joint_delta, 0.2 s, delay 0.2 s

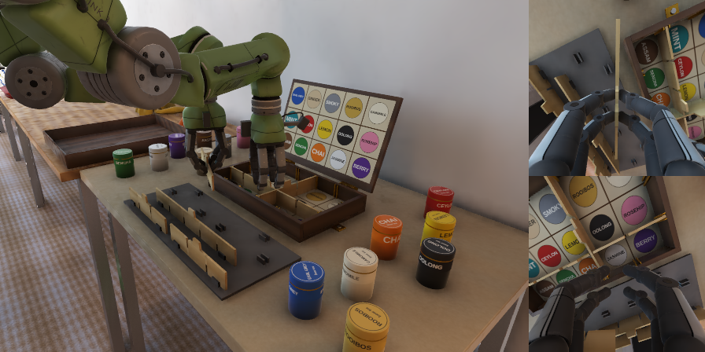R joints -16 -13 49 59 140 116 -87, 465 -96 870, 1 -2 -100, -44 -90 2, 17, tips 18 -17 147, 18 17 146, -18 17 147, -18 -17 147. L joints -26 1 2 103 130 134 -49, 400 42 879, 1 0 -100, 90 -43 0, 0, tips 18 7 146, 18 -7 146, -18 -7 146, -18 7 146. Torso joints 828. Base. Camera -14 -642 1189, 60 70 -39, 76 -65 1

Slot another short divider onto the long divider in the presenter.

R502373521620487526659501t500500500i500500500m500500500r500500500 L505553501434517469359500t500483491i500524487m500523488r500478488 B500500500
